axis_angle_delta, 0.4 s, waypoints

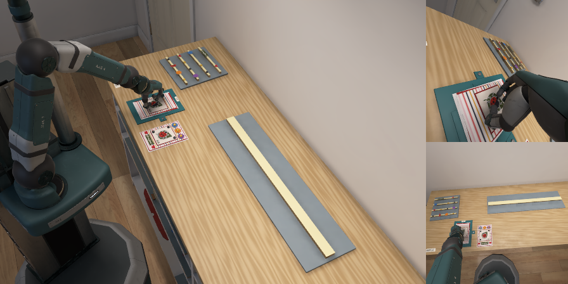R 3 512 13, 0 0 -100, -8 100 0, 14, tips 18 26 107, 18 67 108, 7 44 74. Base. Camera 952 -229 1063, -45 51 -73, 75 66 0

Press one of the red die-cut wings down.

position: 0.0 -0.2 0.0; rotation: -0.51 -0.71 -0.49 0.1; gripper: 1.0; thumb: 0.0 0.3 -0.1; index: 0.0 -0.1 -0.1; middle: -0.1 0.0 0.1
base: 0.0 0.0 0.0
